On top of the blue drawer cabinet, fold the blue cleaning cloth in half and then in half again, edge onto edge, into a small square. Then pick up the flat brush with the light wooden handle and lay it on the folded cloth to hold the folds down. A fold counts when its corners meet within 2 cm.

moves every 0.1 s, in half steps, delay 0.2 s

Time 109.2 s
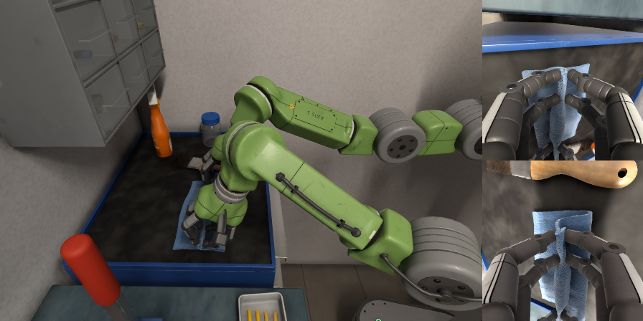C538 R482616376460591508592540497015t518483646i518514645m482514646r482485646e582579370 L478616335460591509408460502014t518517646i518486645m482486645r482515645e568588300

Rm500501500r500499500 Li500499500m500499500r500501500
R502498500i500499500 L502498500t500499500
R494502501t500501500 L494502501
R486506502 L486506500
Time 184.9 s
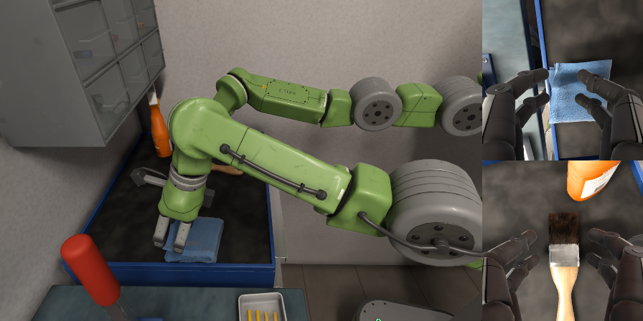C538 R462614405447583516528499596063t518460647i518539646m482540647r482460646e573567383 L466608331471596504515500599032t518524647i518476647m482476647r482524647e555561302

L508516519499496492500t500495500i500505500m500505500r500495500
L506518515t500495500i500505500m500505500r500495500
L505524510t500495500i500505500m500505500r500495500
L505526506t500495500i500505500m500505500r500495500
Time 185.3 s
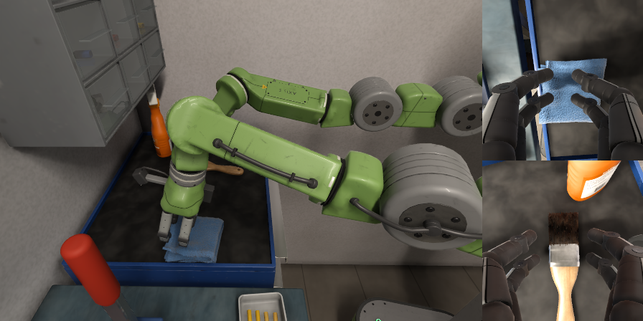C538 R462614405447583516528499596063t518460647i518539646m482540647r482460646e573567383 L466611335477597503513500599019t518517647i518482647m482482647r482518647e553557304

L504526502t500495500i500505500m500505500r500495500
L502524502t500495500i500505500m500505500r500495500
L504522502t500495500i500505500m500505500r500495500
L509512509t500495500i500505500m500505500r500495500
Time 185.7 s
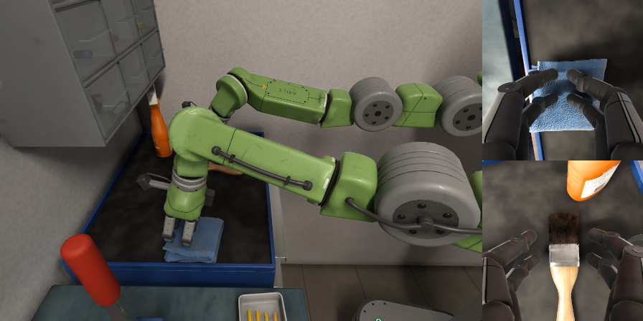C538 R462614405446583516528499596063t518460647i518539646m482540647r482460646e573567383 L466617337477597503512500599007t518511647i518488647m482488647r482512647e553559305

L518504516t500495500i500505500m500506500r500495500
L520500520t500495500i500506500m500506500r500495500
L522502522t500494500i500507500m500507500r500495500
L521500522i500508499m500508499r500494499
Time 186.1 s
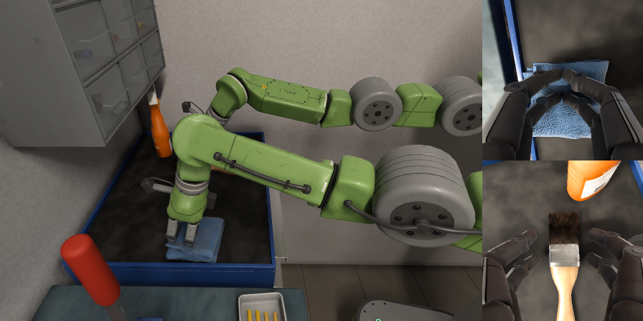C538 R462614405446583516528499596063t518460647i518539646m482540647r482460646e573567383 L468619339477597503512500599000t518505647i518492648m482492647r482507647e554561307

L520502520t500494497i500509496m500508496r500494497
L520502520t500487493i500519490m500518491r500483492
L518502518t500484491i500523487m500522488r500479489
Lt500490494i500516491m500514492r500487493
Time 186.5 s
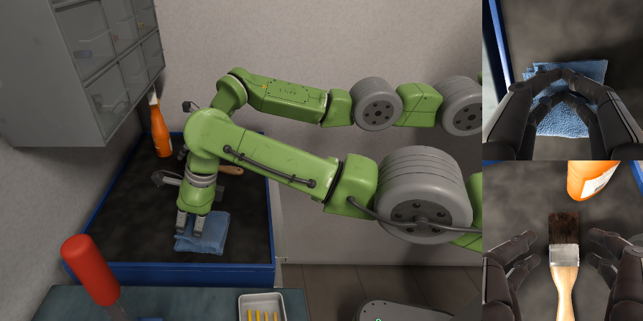C538 R462614405446583516528499596063t518460647i518539646m482540647r482460646e573567383 L471619344476597503513500599000t518504648i518493649m482495648r482505647e556563309

L506500497t500502498i500503496m500501497r500500498
L505500491t500510499i500494498m500492498r500508499
L503500490t500502499i500500499m500500499r500501500
L503500490t500504500i500495500m500494501r500506501
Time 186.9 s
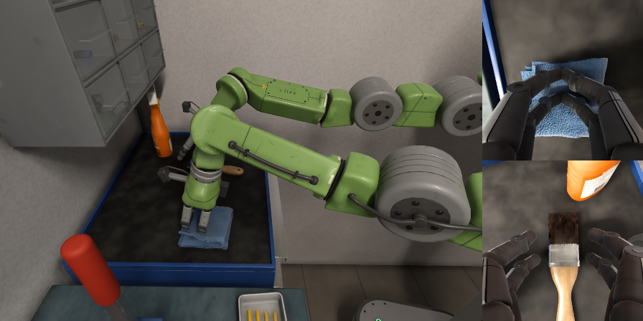C538 R462614406446583516528499596063t518460647i518539646m482540647r482460646e573567383 L472620346477597503513500599000t518506647i518493647m482494646r482506646e557563309

L503500490t500503501i500496501m500493502r500507502
L503500490t500510500i500490500m500485501r500514500
L503500490t500503500i500497500m500490501r500509501
L503500492t500505500i500494500m500486501r500513501
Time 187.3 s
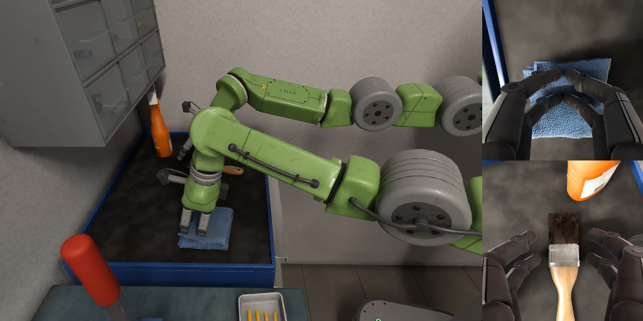C538 R462614405446583516528499596063t518460647i518539646m482540647r482460646e573567383 L472620344477597503512500599008t518512647i518488647m482490646r482510646e557564308

L503498492m500488501r500512501
L503498492t500509500i500491500m500483501r500517501
L503500492t500503500i500496500m500489501r500511501
L503500492t500507500i500493500m500486501r500513501
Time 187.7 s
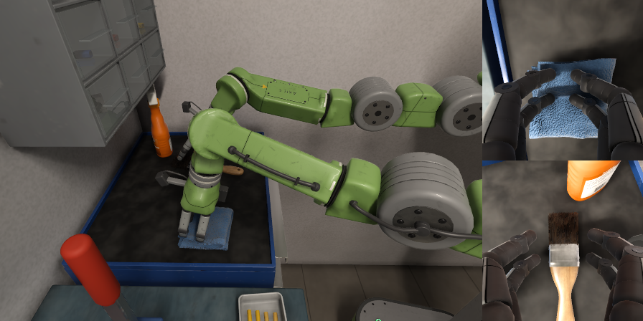C538 R462614405446583516528499596063t518460647i518539646m482540647r482460646e573567383 L472619343477597503513500599020t518518647i518482646m482479645r482521646e557565308

L503500492t500504500
L503500492t500507500i500492500m500487500r500512500
L503500494m500494500
L504498496m500504500
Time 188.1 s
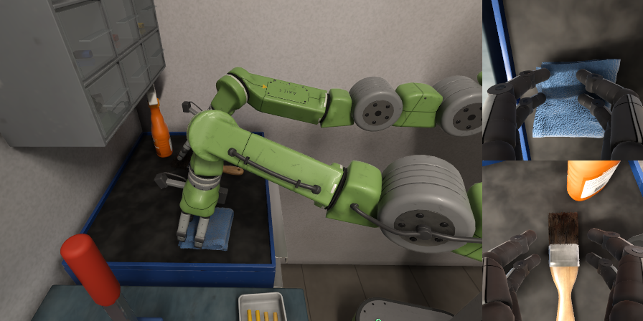C538 R462614405446583516528499596063t518460647i518539646m482540647r482460646e573567383 L472620341477597503513500599035t518526647i518475646m482466646r482532646e557565307

L504496498t500498500i500502500m500501500
L504486498t500493498i500510498m500508499r500491499
L504476496t500487496i500518495m500515497r500481497
L503468490t500486496i500520494m500519496r500477496
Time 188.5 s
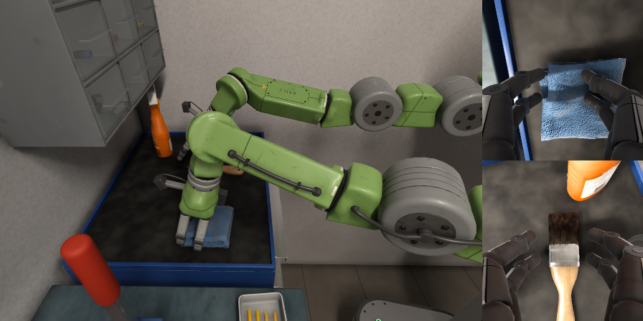C538 R462614405446583516528499596063t518460647i518539646m482540647r482460646e573567383 L472619341477597503513500599040t518528647i518472646m482464646r482538646e557565307

Re496496500 L504466483t500508502i500490502m500500501r500500502e497480492
L503468475i500484504e497484490
Re496496500 L505470471e498488486
Re496498500 L505472473e499490488
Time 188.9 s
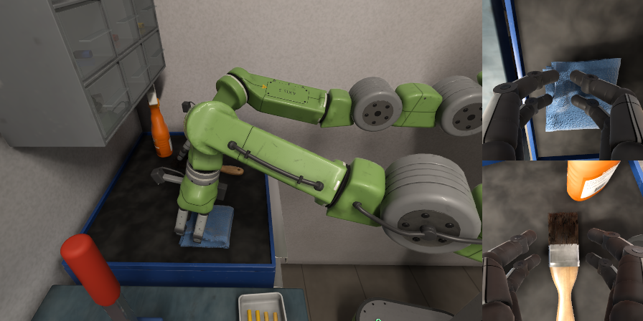C538 R462614405447583516528499596063t518460647i518539646m482540647r482460646e573567383 L472613339476597503513500599026t518523645i518481645m482476645r482524645e557563305

Re496498500 L506476477r500501500e499490490
L504486485
L503494494
hold
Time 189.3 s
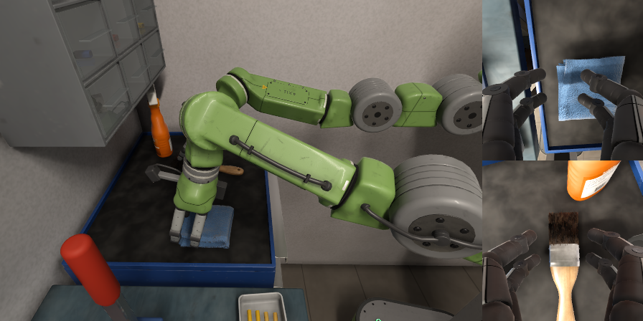C538 R462614405447583516528499596063t518460647i518539646m482540647r482460646e573567383 L472608334476597503513500599043t518530647i518471646m482471646r482530647e558562303

hold
Re498504502 L495502509500498504500t500497500i500502500m500502500r500497500
L488504517501494508500t500491500i500508500m500508500r500491500
L485504524501492510500t500488500i500512500m500511500r500488500
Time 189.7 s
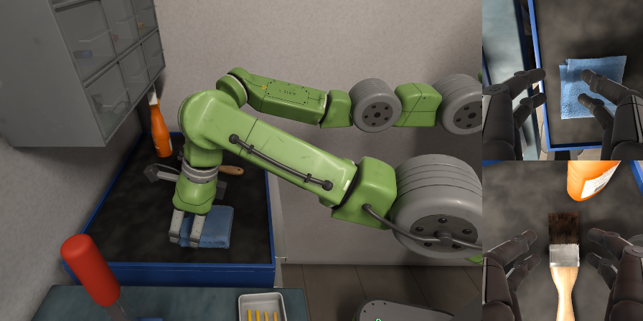C538 R462614405446583516528499596063t518460647i518539646m482540647r482460646e573568383 L471608334476597503512500599042t518529647i518471646m482471646r482529647e557562303

L483502524501492510500t500488500i500512500m500511500r500488500
L482506522501494510500t500495500i500505500m500504500r500494500
L484506522501494512500t500497500i500505500m500504500r500496500
L484508520501492512500t500498499i500502499r500497498
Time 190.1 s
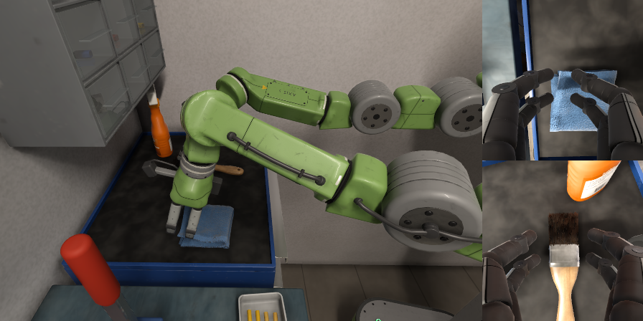C538 R462614405446583516528499596063t518460647i518539646m482540647r482460646e573569383 L467610339469595502507500600017t518516647i518483646m482482646r482517647e556562306

L486510520501492510500t500493497i500509497m500509497r500490496
L490516515501496506500t500499500i500501500m500500501r500499500
L493520509500498504500t500497499i500505499m500505498r500495499
L496524502t500503502i500497502m500499502r500504502
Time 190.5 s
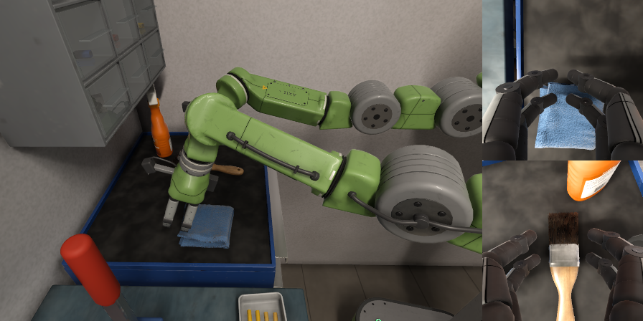C538 R462614405446583516528499596063t518460647i518539646m482540647r482460646e573569383 L463612344463593501502500600007t518512645i518488645m482487645r482511645e556562309

L500526500t500502501m500499501
L502524500
L502522498t500503500i500497500m500497500r500504500
L502514496r500503500
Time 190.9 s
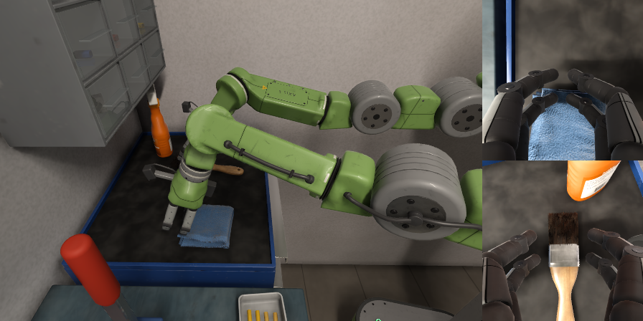C538 R462614405446583516528499596063t518460647i518539646m482540647r482460646e573569383 L462618345463593500501500600012t518514647i518486647m482486647r482514646e555562310

L503504494i500498500m500497500r500503500
L505500493t500502500i500497500m500495501r500504501
L505500491t500503500i500497500m500494501r500505501
Lt500504500i500496500m500492501r500507501
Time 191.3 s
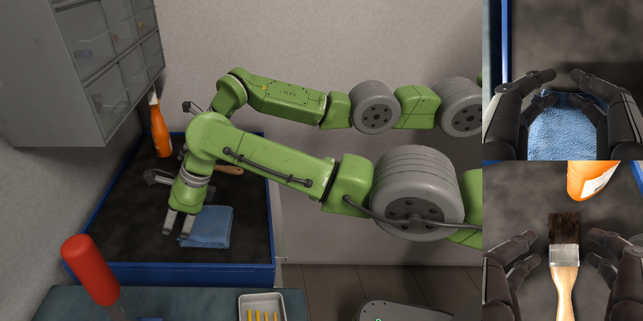C538 R462614406446583516528499596063t518460647i518539646m482540647r482460646e573569383 L461620344463593501501500600017t518517646i518483647m482485646r482516646e555563310

L505500493m500492501
L505498493t500503500i500496500m500491501r500507500
L505498491m500491501r500507500
L503498492t500503500i500496500m500491500r500507500
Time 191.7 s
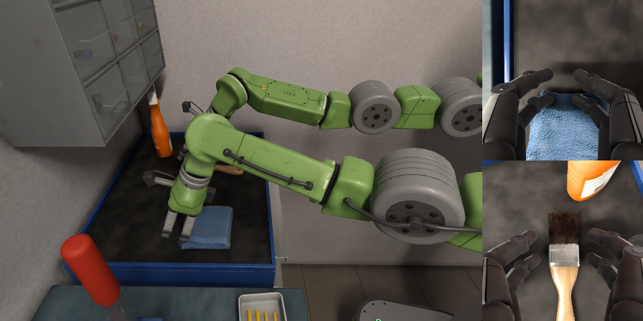C538 R462614405446583516528499596063t518460647i518539646m482540647r482460646e573569383 L461620343463593501501500600025t518521647i518479647m482479646r482522647e555564309

L503500494t500503500m500492500r500506500
L505500493t500504500i500497500m500493500r500506500
L505498493t500504500i500496500m500494500r500506500
L505498493t500503500r500505500
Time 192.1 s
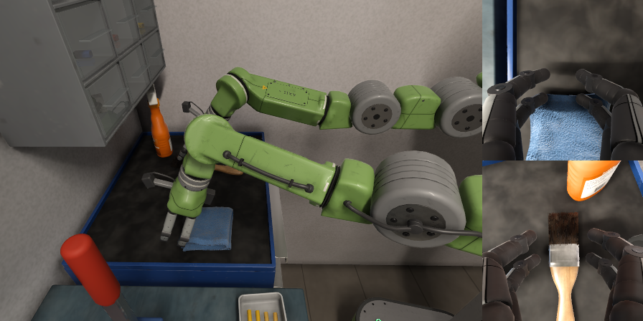C538 R462614405446583516528499596063t518460647i518539646m482540647r482460646e573569383 L461620342463593501501500600033t518525647i518476647m482470646r482528646e555565308

L505498493m500499500
Lm500504500r500501500
L504496498m500505500
L504486498r500498500
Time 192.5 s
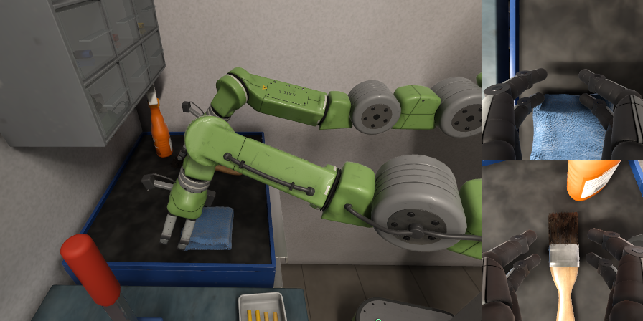C538 R462614405446583516528499596063t518460647i518539646m482540647r482460646e573569383 L461620341463593501501500600039t518528647i518472647m482468646r482533646e555565308

L506476497
L511470493r500496500
L517470488
L526472481
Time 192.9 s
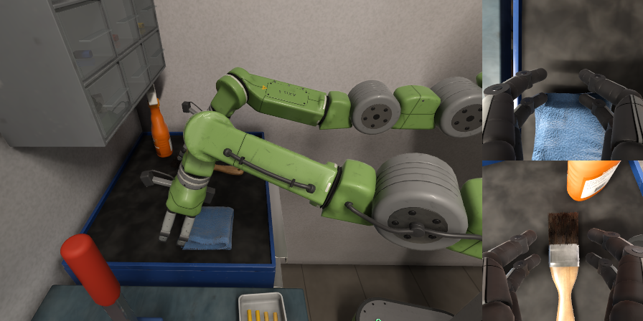C538 R462614406447583516528499596063t518460647i518539646m482540647r482460646e573569383 L462615341463593501501500600039t518528647i518472647m482472646r482530646e556565308

L533474474
L537476472
L535476472
L530480477
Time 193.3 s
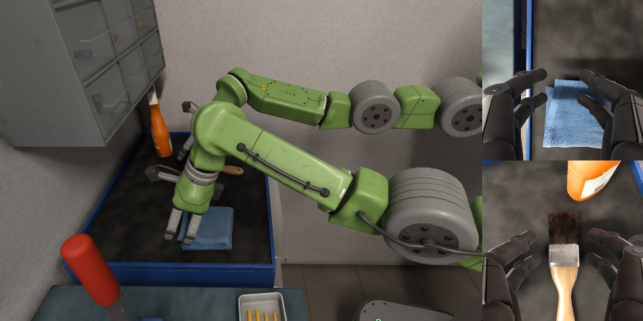C538 R462614405447583516528499596063t518460647i518539646m482540647r482460646e573569383 L468611337462593501502500600039t518528647i518472647m482472646r482528646e560571305

L522484481
L513490489
hold
L504498500
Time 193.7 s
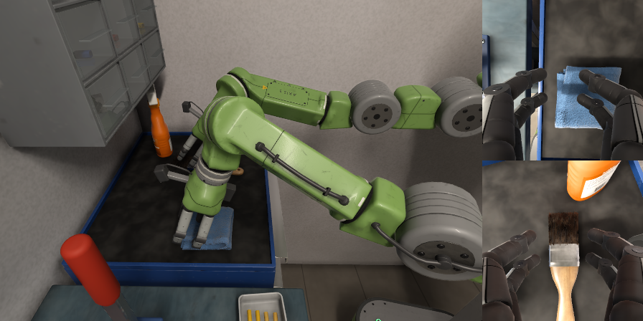C538 R462614405447583516528499596063t518460647i518539646m482540647r482460646e573568383 L472607333462593501501500600039t518528647i518472647m482472646r482528646e563573302

hold
L504500502t500497500i500503500m500502500r500498500
L509508513500502498500t500495500i500505500m500508500r500492500
L515518529t500495500i500505500m500510500r500490500
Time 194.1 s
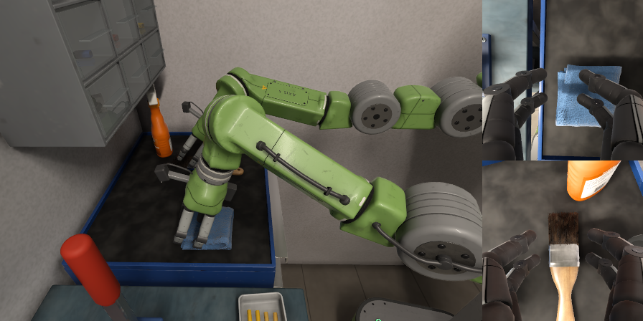C538 R462614405447583516528499596063t518460647i518539646m482540647r482460646e573568383 L472608333463593501501500600038t518527647i518473647m482472646r482528646e563573303

L520526538500502496500t500495500i500505500m500505500r500495500
L522530540t500495500i500505500m500504500r500496500
L517528530500500496500t500499500i500502500
L512528519t500494498i500510497m500511497r500489497
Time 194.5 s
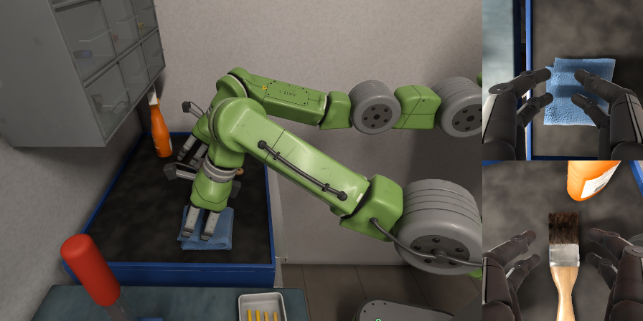C538 R462614405447583516528499596063t518460647i518539646m482540647r482460646e573569383 L476613340465594501503500600025t518520647i518479647m482480646r482520646e565574306

L507526507t500498499i500503499m500502499r500498499
L506524501t500493498i500510497m500508497r500492497
L512514503t500502502i500497502m500496502r500504502
L521506510t500502502
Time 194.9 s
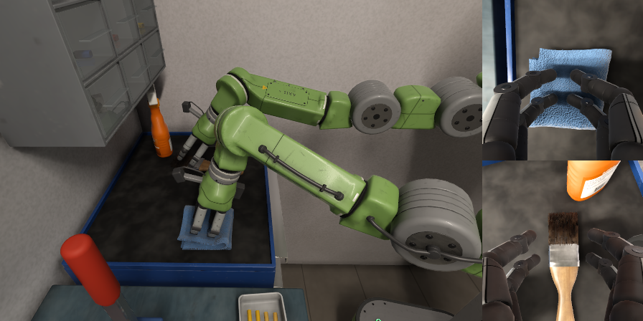C538 R462614405447583516528499596063t518460647i518539646m482540647r482460646e573569383 L477619343466594501503500600011t518515645i518487644m482487644r482513644e565576307

L526500513i500495502m500494503r500506503
L526500513t500501500m500495502r500506502
L526502515m500495501r500506502
L526502513m500495501
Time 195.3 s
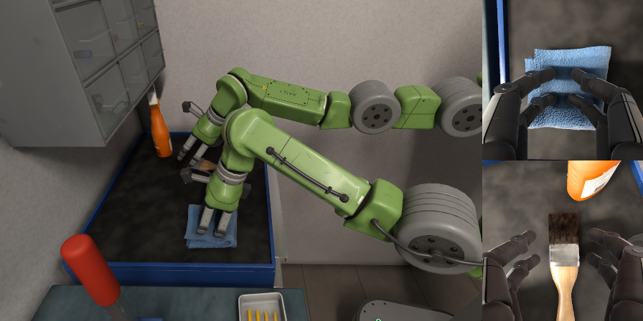C538 R463614405446583516528499596063t518460647i518539646m482540647r482460646e573568383 L481619346466594501503500600019t518518647i518482647m482484647r482515646e568579308

L524500514m500495501r500506502
L521498512t500502500i500498500m500493501r500509501
L515482506t500503500i500497500m500492501r500511501
L508468501t500502500i500498500
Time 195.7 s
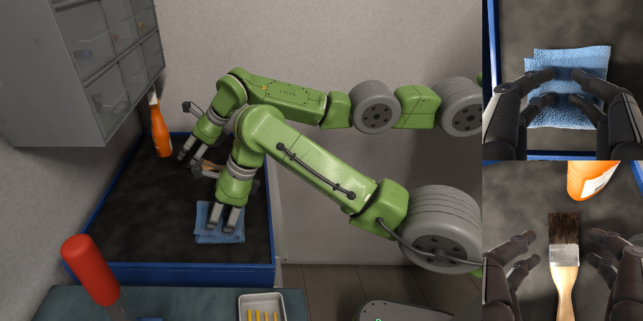C538 R462614405447583516528499596063t518460647i518539646m482540647r482460646e572568383 L485619349466594501503500600020t518518647i518482647m482482647r482517647e571580309

L502462496502496500500t500506500i500493500m500489500r500512500
L501468492502490498500t500508500i500492500m500493500r500507500
L499480490504482496500i500493500m500497500r500502500
L499488490505474493500
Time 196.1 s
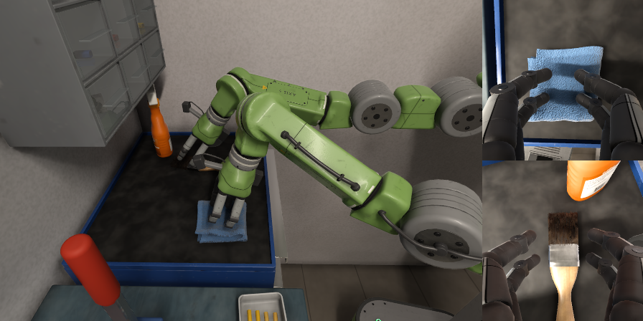C538 R462614406446583516528499596063t518460647i518539646m482540647r482460646e573568383 L486613348466594500499500600033t518525647i518476647m482471647r482530647e570577309

L499494488505468491500r500498500
L500498486505466491500
L500498486507466491500
L500498486507466491500
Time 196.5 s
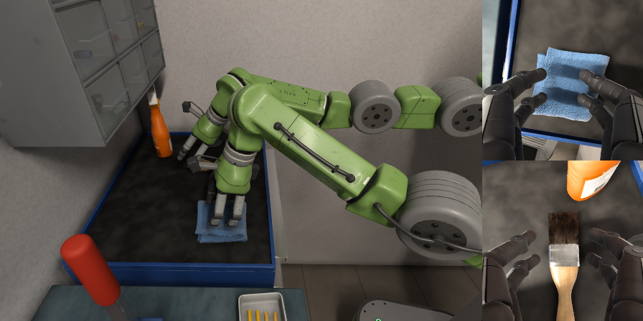C538 R462614405446583516528499596063t518460647i518539646m482540647r482460646e573568383 L485612346473596497475496597040t518528647i518472647m482471647r482529647e567573310

L500498486507466491500
L498498486505466491500
L498498486505466491500
L500496486505466491500
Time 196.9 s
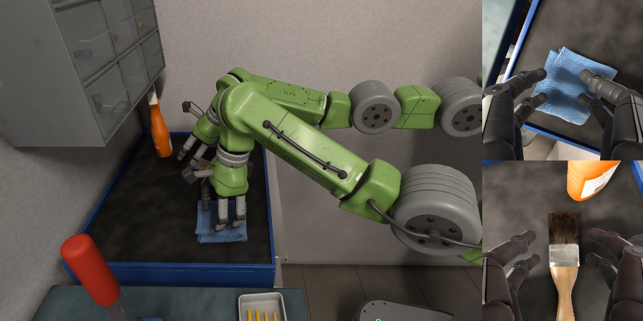C538 R462614405446583516528499596063t518460647i518539646m482540647r482460646e573569383 L485612344479598496454494589040t518528647i518472647m482471647r482529647e564570310

L500496484507466491500
L500498484507466491500
L500498484507466491500
L500498486505466491500
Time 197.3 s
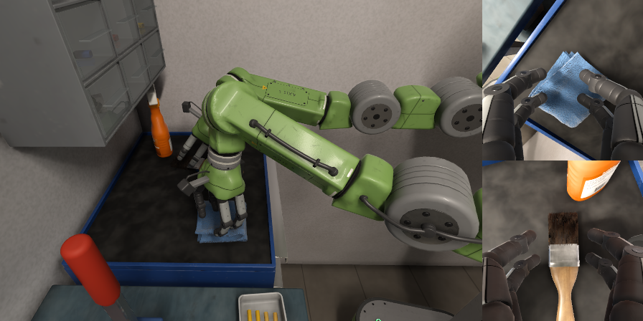C538 R462614405446583516528499596063t518460647i518539646m482540647r482460646e573569383 L485612341487599496433494574040t518528647i518472647m482471647r482529647e560567309

L500498486505466491500
L500498484507466491500
L500498484507466491500
L500498484505466491500
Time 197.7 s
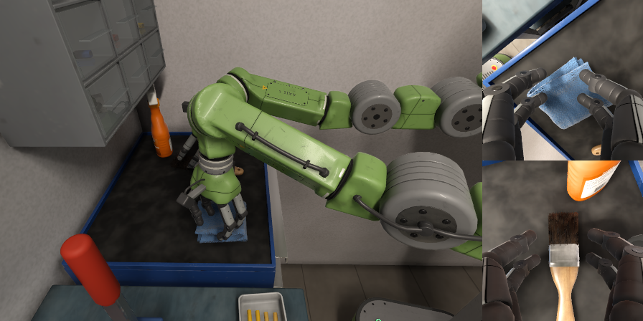C538 R462614405446583516528499596063t518460647i518539646m482540647r482460646e573569383 L484612338495600498416497555040t518528647i518472647m482471647r482529647e557564307

L500498484505466491500
L502498486507466491500
L503498488507466491500
L501498488507466491500
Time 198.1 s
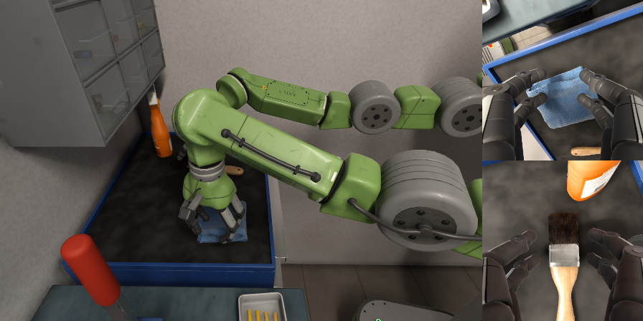C538 R462614405446583516528499596063t518460647i518539646m482540647r482460646e573569383 L484612335501600502405501532040t518528647i518472647m482471647r482529647e554561305

L503502490505466491500
L503504492505466493500
L503504494505470493500
L506504495505476493500
